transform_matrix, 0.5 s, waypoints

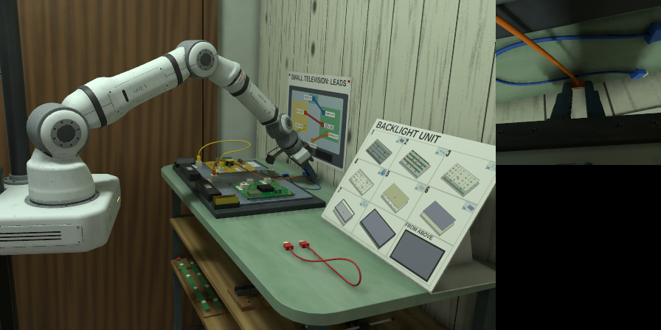R 782 381 27, 59 21 -78, -19 97 12, 17. Base. Camera 330 -1092 426, 15 96 -24, 99 -15 2
matrix: -0.785 -0.191 0.590 0.782 -0.080 0.975 0.209 0.381 -0.615 0.117 -0.780 0.027; gripper: 0.017
base: 0.000 0.000 0.000

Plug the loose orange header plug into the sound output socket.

matrix: -0.788 0.250 0.563 0.733 0.457 0.850 0.263 0.349 -0.412 0.464 -0.784 0.089; gripper: 0.000
